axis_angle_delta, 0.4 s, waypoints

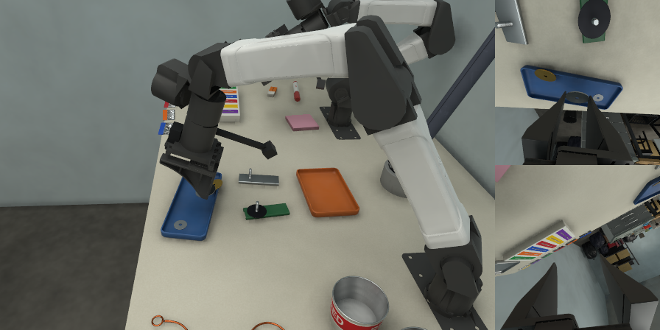R 284 -295 931, 82 3 -57, 15 95 26, 75. L 442 64 857, 25 -5 -97, 20 98 0, 39. Camera 435 634 1309, -10 -81 -57, -100 9 4

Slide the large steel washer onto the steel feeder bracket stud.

right position: 0.0 0.0 0.0
left position: -8.3 -7.1 0.6; rotation: -0.21 -0.84 -0.51 13.9; gripper: 2.9
